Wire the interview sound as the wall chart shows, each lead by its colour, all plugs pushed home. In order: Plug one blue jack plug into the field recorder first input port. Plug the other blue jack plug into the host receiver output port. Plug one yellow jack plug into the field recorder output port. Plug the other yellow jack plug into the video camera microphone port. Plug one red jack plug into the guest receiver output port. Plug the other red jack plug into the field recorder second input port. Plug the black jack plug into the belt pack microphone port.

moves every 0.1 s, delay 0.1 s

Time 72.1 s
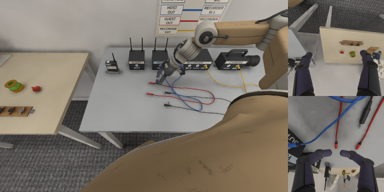C557 R519620357453588509481500402019t500482630i500517631e600542331 L361582269492587549401500484126t500575646i500426647e368532183 E471557

hold
hold
R500499499
R499499499
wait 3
R497503500
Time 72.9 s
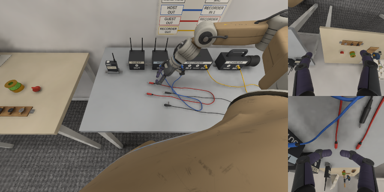C557 R518621357453588509481500402019t500482630i500517631e600542332 L361582269492587549401500484126t500575646i500426647e368532183 E471557

R493508500500500501500
R490512501
R489513501
R491513500
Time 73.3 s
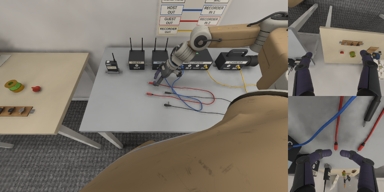C557 R515625358453588509481500402019t500482630i500517631e597544333 L361582269492587549401500484126t500575646i500426647e368532183 E471557

R495513499t500505500i500495500
R498510500
R499507500t500505500i500495500
R500505500t500504500i500494500
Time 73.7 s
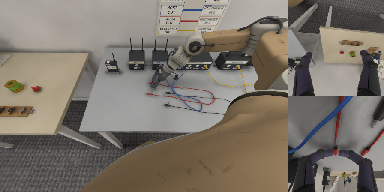C557 R512630358452588509481500402011t500486630i500513631e594547334 L361582269492587549401500484126t500575646i500426647e368532183 E471557

R501505499i500495500
R501503499t500498500i500497500
R501502498500499500500t500504496i500491494
Rt500511492i500482487 L501499500
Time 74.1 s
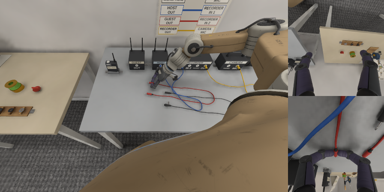C557 R512632358452587509481500402006t500487630i500510631e593548335 L361582269492587549401500484126t500575646i500426647e368532184 E471557

R502502499t500517489i500477482
Rt500516490
Rt500517489i500476482
R502502499
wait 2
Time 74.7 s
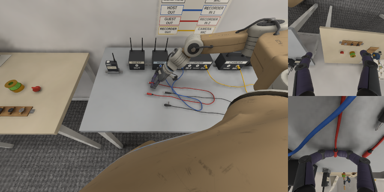C557 R512632358452587509481500402005t500488629i500510630e593548335 L361582269492587549401500484126t500575646i500426647e368532184 E471557

R502498499
R502494499
R501488499
R501483499t500513491i500479485
R501477499t500509494i500484490
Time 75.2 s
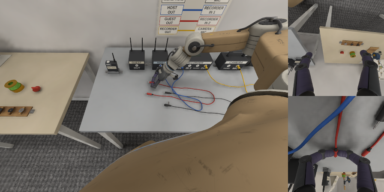C557 R512630358452587509481500402005t500488630i500510630e594547334 L361582269492587549401500484126t500575646i500426647e368532183 E471557

R500474499500501500500t500507496i500488493e502485501
R497480501500507500500
R492487503500513500500
R488490504500519500500
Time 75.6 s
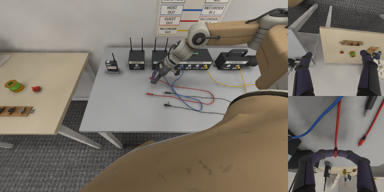C557 R512621359452587511477500403005t500488630i500510630e595542334 L361582269492587549401500484126t500575646i500426647e368532183 E471557

R486491504500523500500
R485493504500525500500t500508495i500487492
R484495504500525500500t500510494i500484490
R484496503500525500500t500512492i500482487
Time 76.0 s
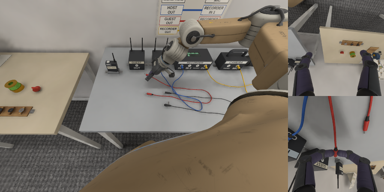C557 R506618361459587526447500415005t500488630i500510630e588542338 L361582269492587549401500484126t500575646i500426647e368532183 E471557

R485497503500526500500t500513491i500479485
R485499504500526500500t500515490i500477483
R484500505500526500500t500516489i500475481e452497507
R484502505500526499500t500516488e446490504
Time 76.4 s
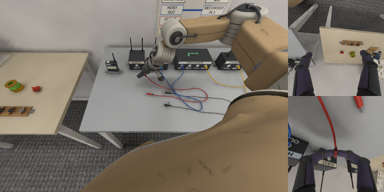C557 R499617363470587539420499440005t500488630i500510630e572542342 L361582269492587549401500484126t500575646i500426647e368532183 E471557

R486502506500526499500e446485500
R487503508500526500500e449485496
R487504510500525500500e451489492
R490504510500521500500e459494490
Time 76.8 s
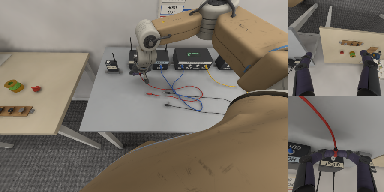C557 R493618367488588546403499475005t500488630i500510630e550537342 L361582269492587549401500484126t500575646i500426647e368532183 E471557

R493504510500517500500e467496490
R496505511500510500500t500515490i500477483e479499493
R497505512t500512492i500481487e489504496
R499504509t500514490i500478484e497507499
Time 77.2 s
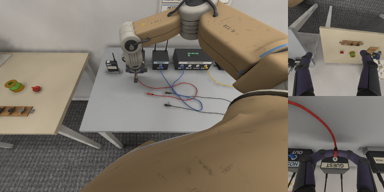C557 R490621372500588548400500500005t500488630i500510630e537535339 L361582269492587549401500484126t500575646i500426647e368532183 E471557

R501502505t500513491i500479485e498504499
R501500502501500501500t500510494i500484490
Rt500507495i500488492
hold
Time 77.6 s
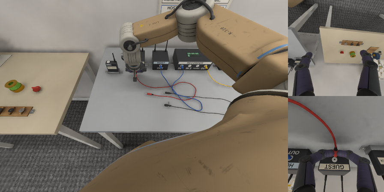C557 R489623375500588548400500501005t500488630i500510631e536537339 L361582269492587549401500484126t500575646i500426647e368532183 E471557

hold
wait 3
R502499499
R503499499
hold
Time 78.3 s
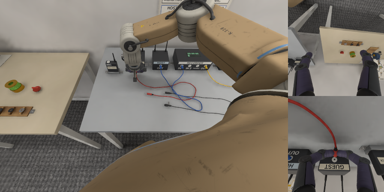C557 R489623375500588548400499501005t500488630i500510630e536537339 L361582269492587549401500484126t500575646i500426647e368532183 E471557

hold
hold
R501499504498500500500
R502499508496500499500
R502499510496500499500
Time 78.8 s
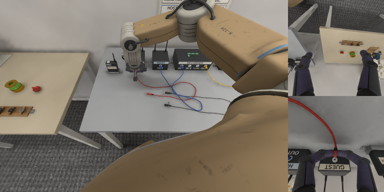C557 R489623376500588547400500501005t500488630i500510630e537537339 L361582269492587549401500484126t500575646i500426647e368532183 E471557

R502499510
R502499507
R502499505
R502499504
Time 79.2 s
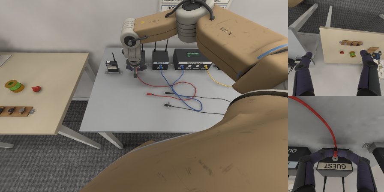C557 R489623379501590544400501500005t500488630i500510630e536537339 L361582269492587549401500484126t500575646i500426647e368532183 E471557

R501499503
R501498503
R502498503
R502498505t500509495i500487492
